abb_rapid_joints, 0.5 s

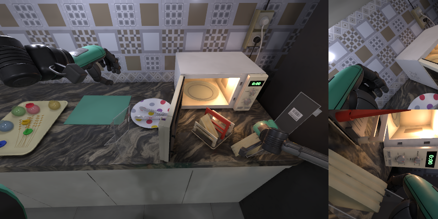R joints 47 65 -75 106 6 -65 37, 501 -382 95, 16 -68 -71, 97 23 0, 69, tips 15 6 124, 24 90 125, 6 90 125, -10 42 56, -22 41 51. L joints 133 94 -123 141 51 -45 50, 441 228 382, 48 -14 -87, -84 22 -50, 26, tips 15 -27 124, 21 -67 126, 4 -67 125, -12 -68 122, -28 -70 109. Torso joints 423. Base. Head 8 43. Camera 84 12 598, 72 11 -68, 15 -99 0
T_ROB_R: MoveAbsJ [46.6,64.5,-74.8,105.8,5.6,-65.4,37.3], vmax, fine, tool0;
T_ROB_R: g_MoveTo 68.6;
T_ROB_R: Set_thumb [15.3,6.1,124.2];
T_ROB_R: Set_index [23.9,89.8,125.2];
T_ROB_R: Set_middle [6.1,89.7,125.0];
T_ROB_R: Set_ring [-9.9,42.1,56.3];
T_ROB_R: Set_little [-21.6,41.5,51.4];
T_ROB_L: MoveAbsJ [133.3,94.0,-123.4,140.9,50.8,-44.7,49.9], vmax, fine, tool0;
T_ROB_L: g_MoveTo 25.5;
T_ROB_L: Set_thumb [15.3,-26.8,123.8];
T_ROB_L: Set_index [21.3,-67.3,125.6];
T_ROB_L: Set_middle [4.1,-67.2,125.2];
T_ROB_L: Set_ring [-12.2,-67.8,121.7];
T_ROB_L: Set_little [-27.8,-69.5,109.4];
Set_torso [423.3];
Set_base [0.0,0.0,0.0];
Set_head [8.5,42.8];

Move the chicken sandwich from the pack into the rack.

T_ROB_R: MoveAbsJ [46.0,67.1,-73.1,102.5,13.6,-55.6,37.3], vmax, fine, tool0;
T_ROB_R: g_MoveTo 53.7;
T_ROB_R: Set_thumb [16.1,28.5,122.2];
T_ROB_R: Set_index [22.9,77.9,125.2];
T_ROB_R: Set_middle [6.0,78.5,123.9];
T_ROB_R: Set_ring [-10.4,41.6,56.7];
T_ROB_R: Set_little [-21.0,40.7,52.2];
T_ROB_L: g_MoveTo 25.7;
T_ROB_L: Set_thumb [15.4,-27.4,123.9];
T_ROB_L: Set_index [21.4,-68.1,125.6];
T_ROB_L: Set_middle [4.1,-67.8,125.1];
T_ROB_L: Set_ring [-12.2,-67.9,121.8];
T_ROB_L: Set_little [-27.8,-68.9,109.4];
Set_base [-0.1,-0.1,0.0];
